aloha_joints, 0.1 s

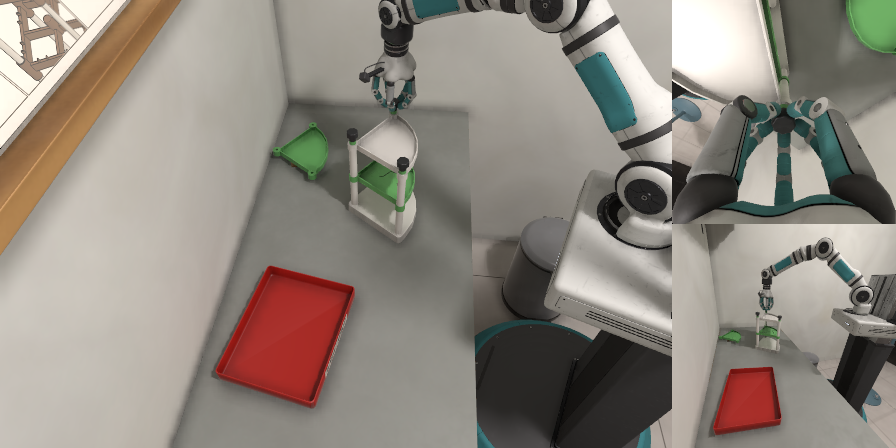R joints 21 43 75 0 61 58, 663 -229 292, 0 0 -100, 19 -98 0, 23, tips 0 -20 146, 19 -6 146, 11 16 146, -11 16 146, -19 -6 146. Torso joints 706. Base. Camera 233 787 1110, 34 -54 -77, -88 -48 -5
[0.364, 0.753, 1.316, -0.002, 1.071, 1.016, 0.14, 0.000, -0.020, 0.146, 0.019, -0.006, 0.146, 0.011, 0.016, 0.146, -0.011, 0.016, 0.146, -0.019, -0.006, 0.146, 0.706, 0.000, 0.000, 0.000]

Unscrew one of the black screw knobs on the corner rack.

[0.363, 0.752, 1.316, -0.002, 1.073, 0.563, 0.05, 0.000, -0.005, 0.139, -0.002, 0.000, 0.135, 0.001, 0.001, 0.136, 0.000, 0.001, 0.135, 0.000, 0.000, 0.134, 0.706, 0.000, 0.000, 0.000]
